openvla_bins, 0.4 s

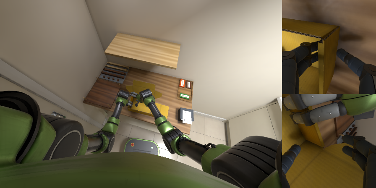R -72 27 952, -65 -10 75, -57 -59 -57, 78, tips 0 -62 144, 12 33 147, -12 32 147. L -115 109 1000, 37 46 81, -90 -6 44, 26, tips 0 23 145, 12 -20 146, -12 -21 147. Base. Head 8 61. Camera 980, 0 -48 -88

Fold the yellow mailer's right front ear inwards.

188 115 92 128 126 118 101 128 136 127 128 128 128 128 128 128 143 103 91 127 139 124 53 128 128 128 128 128 128 128 128 128 128 128 128 128 128
